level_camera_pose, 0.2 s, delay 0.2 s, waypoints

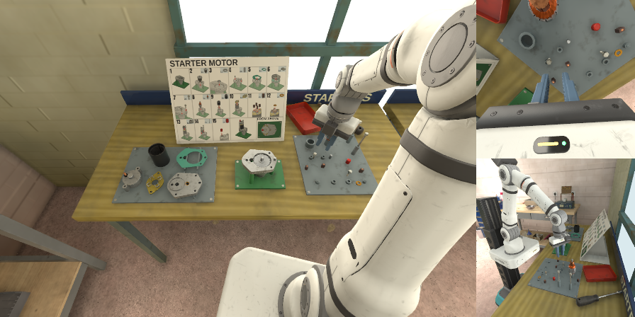R 278 508 456, -1 100 0, 76 1 -65, 22. Camera 605, 0 79 62, 100 0 0
R569627364499600500576501435022

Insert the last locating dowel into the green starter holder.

R582635368500600500554500416022
